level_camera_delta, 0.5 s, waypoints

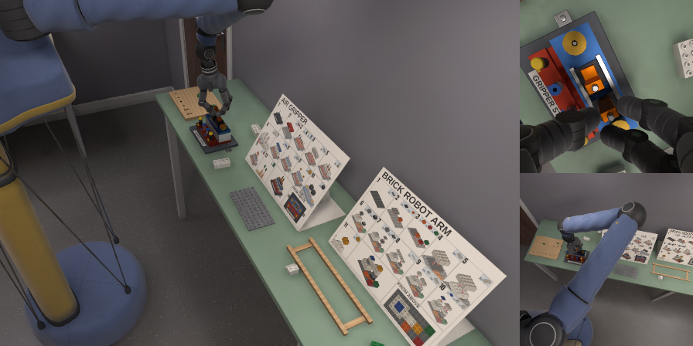R -140 865 1394, 12 99 5, 99 -12 -6, 7, tips 0 -17 176, 15 19 178, -15 5 175. Base. Camera 1004, 2 65 76, 100 -4 0

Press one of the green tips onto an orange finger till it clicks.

R499499500501500500511t500496500i500501499m500515503 B500500499
